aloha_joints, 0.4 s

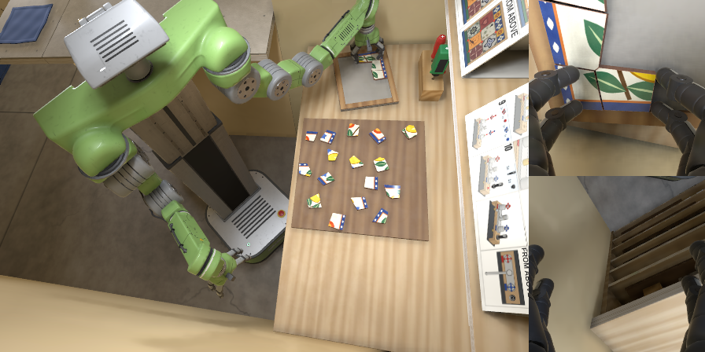R joints 1 -48 94 70 112 158 10, 391 -200 972, 0 0 -100, -19 98 0, 126, tips 18 -74 147, 18 74 147, -18 74 147, -18 -74 147. L joints 90 44 4 59 140 126 94, 99 790 916, 8 9 -99, -67 -73 -12, 68, tips 19 43 147, 18 -42 146, -18 -42 146, -18 43 147. Torso joints 738. Base. Camera 690 -50 2050, -40 13 -91, 66 73 -18
[1.573, 0.764, 0.062, 1.030, 2.446, 2.195, 1.639, 0.54, 0.019, 0.043, 0.147, 0.018, -0.042, 0.146, -0.018, -0.042, 0.146, -0.018, 0.043, 0.147, 0.011, -0.836, 1.638, 1.227, 1.946, 2.750, 0.175, 1.00, 0.018, -0.074, 0.147, 0.018, 0.074, 0.147, -0.018, 0.074, 0.147, -0.018, -0.074, 0.147, 0.738, 0.000, 0.000, 0.000]

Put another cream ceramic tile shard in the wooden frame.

[1.572, 0.764, 0.072, 1.035, 2.433, 2.218, 1.627, 0.54, 0.019, 0.042, 0.147, 0.018, -0.042, 0.146, -0.018, -0.043, 0.146, -0.018, 0.043, 0.146, 0.011, -0.836, 1.638, 1.227, 1.947, 2.750, 0.174, 1.00, 0.018, -0.074, 0.147, 0.018, 0.074, 0.147, -0.018, 0.074, 0.147, -0.018, -0.074, 0.147, 0.738, 0.000, 0.000, 0.000]
